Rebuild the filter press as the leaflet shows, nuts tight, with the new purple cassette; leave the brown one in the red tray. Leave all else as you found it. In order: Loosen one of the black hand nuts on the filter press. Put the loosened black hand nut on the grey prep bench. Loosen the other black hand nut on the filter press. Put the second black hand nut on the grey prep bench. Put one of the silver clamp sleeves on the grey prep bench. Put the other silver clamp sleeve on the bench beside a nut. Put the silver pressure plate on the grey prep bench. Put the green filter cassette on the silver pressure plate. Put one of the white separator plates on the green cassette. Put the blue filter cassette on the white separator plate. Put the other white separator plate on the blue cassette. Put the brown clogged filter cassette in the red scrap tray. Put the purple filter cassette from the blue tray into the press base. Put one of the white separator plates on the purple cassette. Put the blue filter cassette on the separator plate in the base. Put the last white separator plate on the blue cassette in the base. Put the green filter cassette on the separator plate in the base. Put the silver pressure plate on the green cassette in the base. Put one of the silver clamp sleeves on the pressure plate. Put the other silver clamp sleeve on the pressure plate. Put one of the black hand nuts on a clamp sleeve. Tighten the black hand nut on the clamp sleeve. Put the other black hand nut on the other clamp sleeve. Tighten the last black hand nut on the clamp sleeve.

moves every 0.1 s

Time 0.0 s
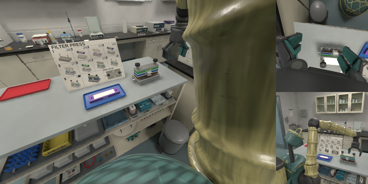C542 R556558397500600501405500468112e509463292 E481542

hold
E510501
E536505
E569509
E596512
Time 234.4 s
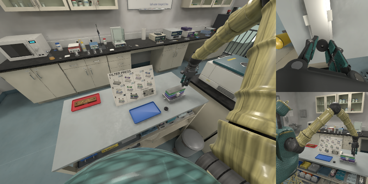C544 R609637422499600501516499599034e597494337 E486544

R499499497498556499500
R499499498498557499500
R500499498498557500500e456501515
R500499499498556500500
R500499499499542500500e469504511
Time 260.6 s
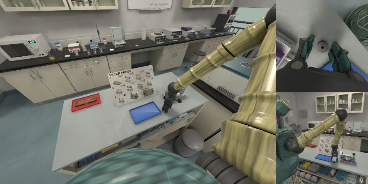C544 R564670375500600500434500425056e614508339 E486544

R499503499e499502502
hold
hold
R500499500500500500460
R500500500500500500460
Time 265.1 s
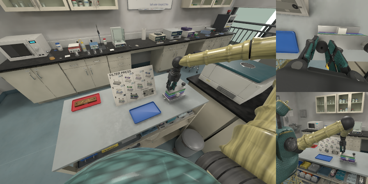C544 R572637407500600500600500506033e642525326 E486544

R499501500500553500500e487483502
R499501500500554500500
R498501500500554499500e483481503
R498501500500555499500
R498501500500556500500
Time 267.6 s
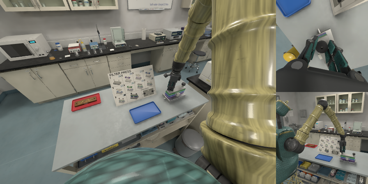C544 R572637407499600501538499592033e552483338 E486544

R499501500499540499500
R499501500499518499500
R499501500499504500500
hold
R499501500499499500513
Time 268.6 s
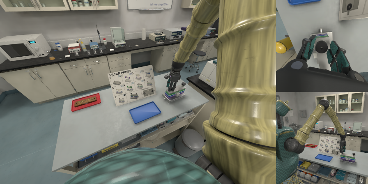C544 R572638407500600500490500599046e557483337 E486544

R499499500500447500500
R499500500500447501500e544502495
R500500499500448501500
R501500500500448500500e543506495
R499499500500447500500
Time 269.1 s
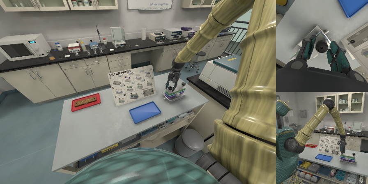C544 R572638407500600500411500546046e579484334 E486544

R499500500500447500500
R500500500500448500500
R500500500500448500500
R499499500500447500500e544517494
R499499499500447500500
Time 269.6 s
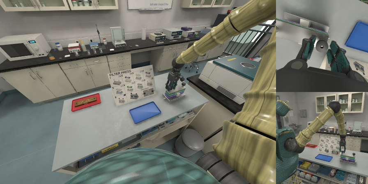C544 R572637407500600500413501451046e602491331 E486544

R500500499500448501500
R500501500500448501500
R499500500500447500500e537524496
R499500500500447500500
R500500499500447500500
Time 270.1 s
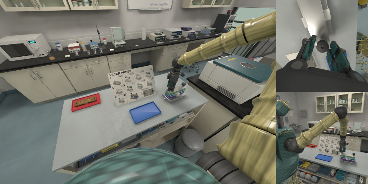C544 R572638407500600500493500400046e622503329 E486544

R500500500500447500500e528525497
R499499500500447500500
R499500500500448500500e524524497
R499500499500448500500
R499500499500447500500
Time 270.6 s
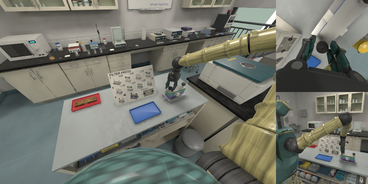C544 R572638407500600500579500439046e635516327 E486544

R499499500500447501500e517521498
R499499500500447500500
R500500500500447500500e514520499
R499500499499447500500
R500500500500448500500
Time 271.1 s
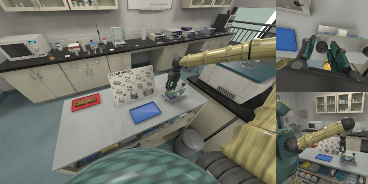C544 R572638407500600500594500533046e643526326 E486544

R499500500500463500500e508512499
R499500499500484500500
hold
hold
R499499500500522500460
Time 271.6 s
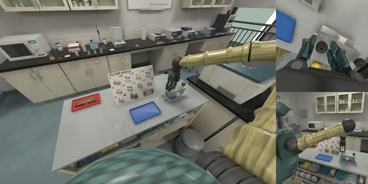C544 R572638407500600500586500551046e645529326 E486544

R499499500500544500460
R499499500500553500460e490484501
R499499499500553500490
R499499499500553500490e487483501
R498499499500553500490
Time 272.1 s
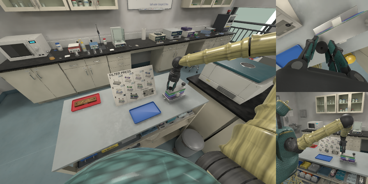C544 R572638407500600500591500458033e639520326 E486544

R498499499500554500500e484481502
R498500499500555500500
R497500499500556500500e478477503
R497499499500556499500
R497500500500556499500e473476504
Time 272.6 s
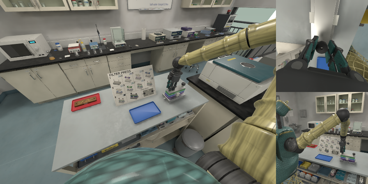C544 R573638407500600500511500401033e628509328 E486544

R496500500500556499500
R496500501500556500500
R496500501500556500500
R497500502500556500500e462477506
R497500502500556500500
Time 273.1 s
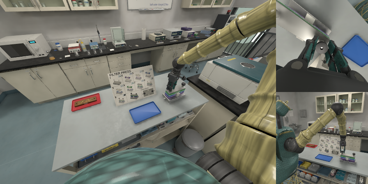C544 R573638406500600500420500441033e611496330 E486544

R497500502500556499500e458480506
R497500503500556499500
R497500503500556500500
R498500503501556499500
R498500503501556499500
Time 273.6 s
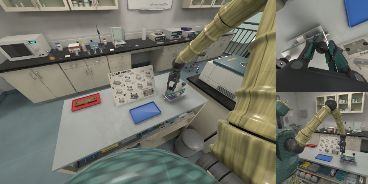C544 R572638406499600500408500540033e588486334 E486544

R499500503500556499500e456491506
R499500502500556499500
R500500502500556499500
R500500502500556498500
R500500501500556498500e452499507
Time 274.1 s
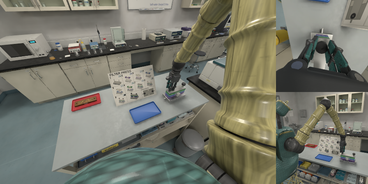C544 R572638407499600501488499599033e566483336 E486544

R500500501499556498500
R500500500499556499500
R500500500499556499500
R500500499499555499500e454509506
R500499499499539499500
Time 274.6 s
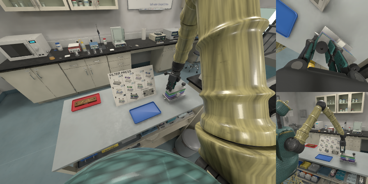C544 R572638407500600501578500563033e543485339 E486544

R500499499499517499500
hold
hold
R500499498499476500512
R500499498499453500500
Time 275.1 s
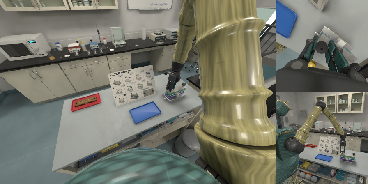C544 R573638407500600500567500574038e542486339 E486544

R500499498500444500500
R500500499500444500500e545495495
R499500501500444500500
R499500501500444501500
R500499500500444501500
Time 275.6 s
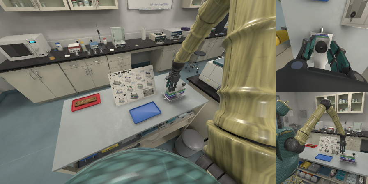C544 R572638407500600500469500595046e564483336 E486544

R500500499500445500500
R499500499500445500500e542506495
R499500500500445500500
R500499500500445500500
R500500500500444500500e546512495
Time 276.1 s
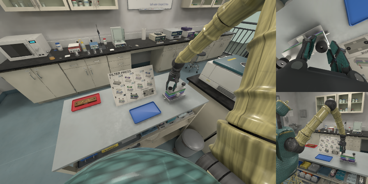C544 R572638407500600500402500522046e586486334 E486544

R500500500500444500500
R500500500500445501500
R500500500500445501500
R500499500500445500500e542522495
R499499500500445500500
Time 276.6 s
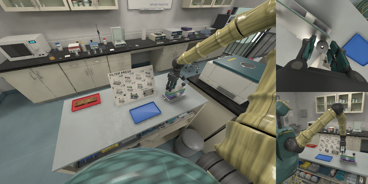C544 R572638407500600500432500427046e610496330 E486544

R499500500500445500500
R499501499500444500500e535526496
R499500499500444500500
R500500500500445500500e531527496
R500499500500445500500
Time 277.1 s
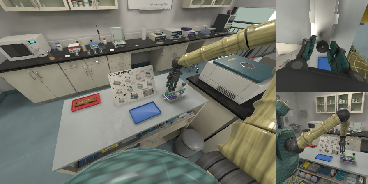C544 R572638407500600500528500404046e628509328 E486544

R499500500500444501500
R499500499500444501500e521524497
R499500500500445500500
R499499500500447500500e516520498
R499499500500447500500
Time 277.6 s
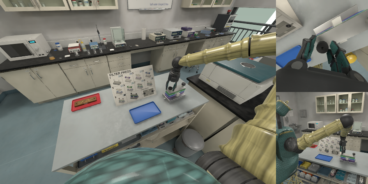C544 R572638407500600500597500474046e639521326 E486544

R500500499500447500500e514519498
R500500499500447500500
R499500499500448500500e517527498
R499500500500463500500e517528498
R500500500500484500500
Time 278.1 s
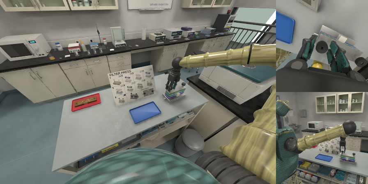C544 R572638407500600500584500554046e647533325 E486544

hold
R498499499500500500500
R499499499500501500460
R500500500500516500460
R500500500500537500460e496493501
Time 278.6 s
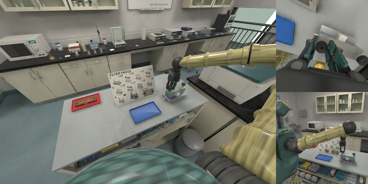C544 R572638407500600500592500540033e647533326 E486544

R499500500500550500490
R499500500500553500490e492488501
R499500500500553499490
R499500500500553499500e491486502
R498500500500553499500
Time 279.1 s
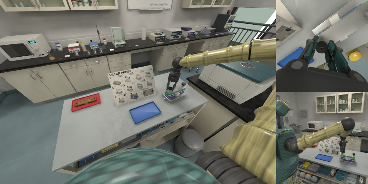C544 R572638407500600500584500446032e643527326 E486544

R498500500500554499500
R498500500500554499500e485482503
R498500500500553499500
R498500501500553500500
R497500501500555500500e479478504
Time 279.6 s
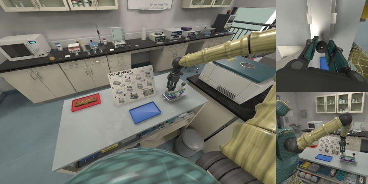C544 R572638407500600500500500400032e636517327 E486544

R497500501500556499500
R497500501500556500500e475477505
R497500502500556500500
R498500502500556500500e470476505
R498500502500556500500
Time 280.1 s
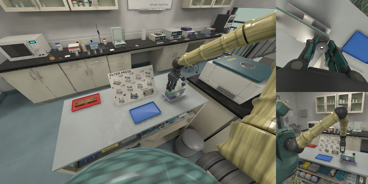C544 R573638407500600500414500449032e623504329 E486544

R498500502500555500500e464476506
R498500502500556499500e462477506
R498500503500556499500
R498500503500556499500
R498500502500556499500e454480507
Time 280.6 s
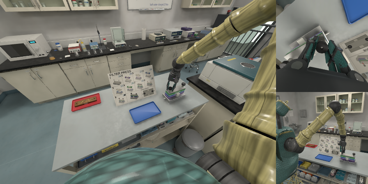C544 R572638407499600500413499549032e603492332 E486544

R499500502500556499500
R499500502500556499500
R499500502500556498500e452488507
R499500502500556498500
R499500502499556499500
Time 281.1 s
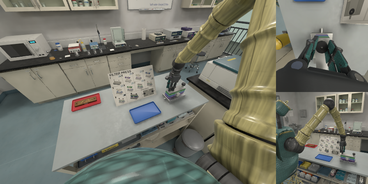C544 R572638407499600501498499600032e580485335 E486544

R499500501499556499500
R499500501499556499500e452498507
R499500501499556499500
R499500501499549499500e459502506
R499500501499528499500
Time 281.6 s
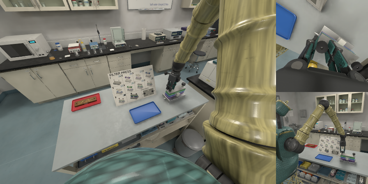C544 R573638407500600501581500559032e558483337 E486544

hold
hold
R499500500499476500514
R499500500499453500500e534499497
R499499500500444500500
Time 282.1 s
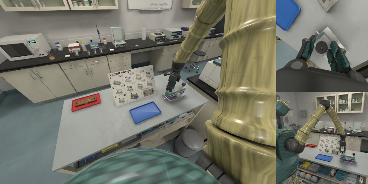C544 R572638407500600500551500586046e562484337 E486544

R500499500500443500500e543502494
R499500499500443500500
R499500500500444500500
R500500500500445500500e545509495
R500500500500445500500
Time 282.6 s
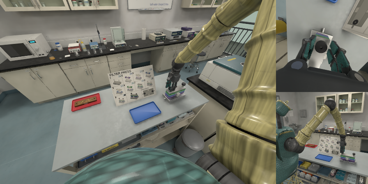C544 R572638407500600500450500587046e585486334 E486544

R500500500499444501500
R500499500499444501500e546517494
R499499500500445500500e545519494
R499500499501445500500
R499500499500444501500
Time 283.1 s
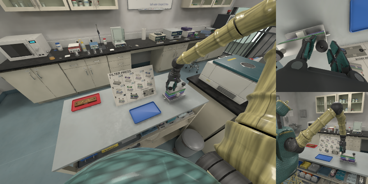C544 R572638407500600500400500501046e608495331 E486544

R499500500500444500500e540525495
R500500500500445500500
R500500500500445500500
R499500500500444500500e531526496
R499500499500444500500
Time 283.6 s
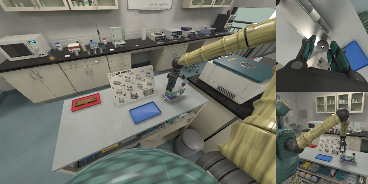C544 R572638407500600500449500414046e627508328 E486544

R500500499500445501500
R499500500500445501500e522524498
R499500500500445500500
R499500500500446500500e517521498
R499499499500447500500
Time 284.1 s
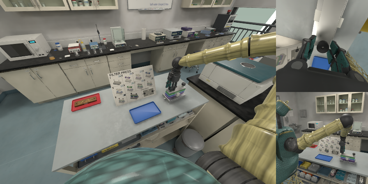C544 R572638407500600500547500412046e639520327 E486544

R500500499500447500500e514519498
R499500499500447500500
R499500500500447500500e511517499
R499499500500447500500
R500500500500447500500e509515499
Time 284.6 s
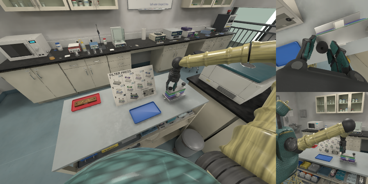C544 R572638407500600500600500491046e645529326 E486544

R499499500500460500500
R500500499500482500500
hold
R499499499500500500500
R499499500500500500460
